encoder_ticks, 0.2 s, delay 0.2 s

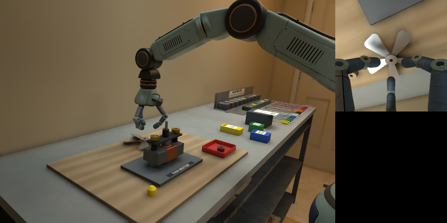R joints -5 49 60 -1 64 -33, 633 50 75, -1 -1 -100, 78 62 -1, 45, tips 0 -31 134, 26 15 133, -26 15 133. Torso joints 286. Base. Camera 44 697 353, 59 -77 -24, -78 -62 7
1996,2609,2733,2037,2774,1667,45,0,-31,134,26,15,133,-26,15,133,286,0,0,2048

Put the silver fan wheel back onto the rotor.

2002,2636,2693,2040,2780,1494,42,0,-30,132,25,14,133,-25,15,133,286,0,0,2048
